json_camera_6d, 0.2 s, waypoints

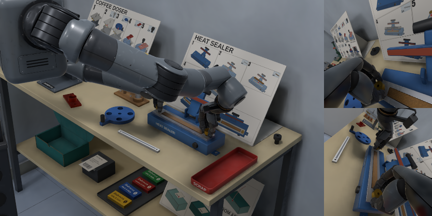R 157 78 1732, -1 87 49, -40 -45 80, 16, tips 18 30 123, 25 63 125, 6 62 124, -14 43 56. L -10 -7 1870, 0 87 50, 11 50 -86, 16, tips 17 -30 123, 25 -64 125, 6 -61 124, -14 -43 56. Base. Camera 1001, 2 -87 -50
{"right": {"position": [0.157, 0.078, 1.732], "rotation": [-0.915, 0.189, -0.356, -0.403, -0.452, 0.796], "gripper": 0.016, "thumb": [0.018, 0.030, 0.123], "index": [0.025, 0.063, 0.125], "middle": [0.006, 0.062, 0.124], "ring": [-0.014, 0.043, 0.056]}, "left": {"position": [-0.010, -0.007, 1.870], "rotation": [0.994, -0.055, 0.093, 0.107, 0.498, -0.861], "gripper": 0.016, "thumb": [0.017, -0.030, 0.123], "index": [0.025, -0.064, 0.125], "middle": [0.006, -0.061, 0.124], "ring": [-0.014, -0.043, 0.056]}, "base": [0.000, 0.000, 0.000]}

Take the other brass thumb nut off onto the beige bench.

{"right": {"position": [0.158, 0.076, 1.733], "rotation": [-0.617, 0.383, -0.687, -0.787, -0.318, 0.529], "gripper": 0.002, "thumb": [0.019, 0.048, 0.117], "index": [0.024, 0.053, 0.121], "middle": [0.006, 0.055, 0.121], "ring": [-0.013, 0.043, 0.056]}, "left": {"position": [-0.008, -0.009, 1.871], "rotation": [0.825, -0.283, 0.489, 0.565, 0.415, -0.713], "gripper": 0.002, "thumb": [0.021, -0.048, 0.117], "index": [0.024, -0.053, 0.121], "middle": [0.006, -0.053, 0.121], "ring": [-0.013, -0.043, 0.056]}, "base": [0.000, 0.000, 0.000]}
